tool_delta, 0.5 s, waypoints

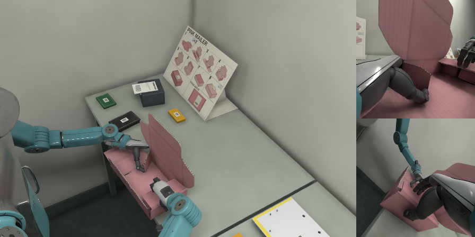R -56 973 682, -10 92 38, -50 -38 78, 58, tips 15 10 124, 21 83 125, 4 83 125. L -100 1018 864, 43 53 -73, -90 34 -28, 57, tips 22 -12 120, 22 -84 126, 4 -84 125. Base. Camera 1037, 0 66 75, 100 0 0

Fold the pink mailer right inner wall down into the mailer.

R500502504501500500485t500508499i500496500m500498500 L490506509501495504508t468509496i500502499m500500500 B500500500
